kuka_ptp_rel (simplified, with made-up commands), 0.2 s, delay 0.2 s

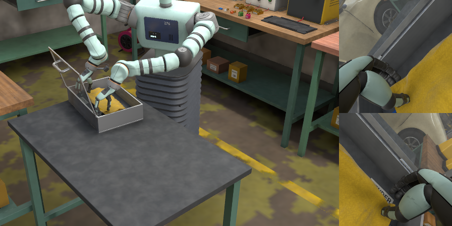R joints 115 58 -131 119 -145 72 -67, 490 -252 879, -3 2 -100, 81 -59 -3, 27, tips 13 20 105, 18 60 106, 3 60 105. L joints 85 16 -69 58 78 -63 44, 612 -84 879, -3 2 -100, -81 59 4, 29, tips 13 -20 105, 18 -61 105, 3 -62 105. Torso joints 230. Base. Camera 2135 794 1865, -81 -30 -50, -35 94 1

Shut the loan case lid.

R: PTP_REL {A1 0.32, A2 0.17, A3 0.03, A4 0.06, A5 0.33, A6 0.02, A7 -0.34}
R: GRIP(45.7)
L: PTP_REL {A1 0.14, A2 0.18, A3 0.06, A4 0.39, A5 0.11, A6 -0.32, A7 0.31}
L: GRIP(45.4)
